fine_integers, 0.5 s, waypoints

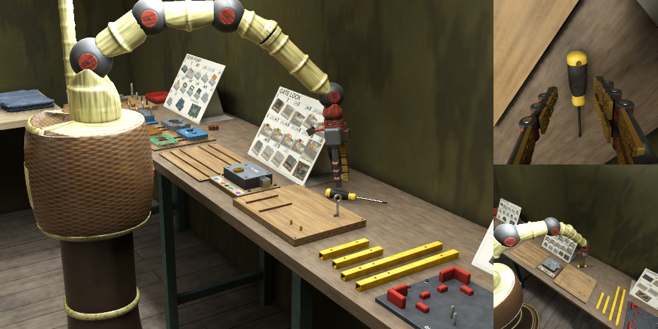R 796 -177 67, 11 -9 -99, 57 82 -1, 52. Base. Camera -19 -1983 801, 25 91 -33, 96 -27 -1
79558,-17685,6733,8956,28711,-737,5215,0,0,0

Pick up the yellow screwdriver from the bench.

79404,-17652,6394,8955,28659,-709,5212,-15,31,1
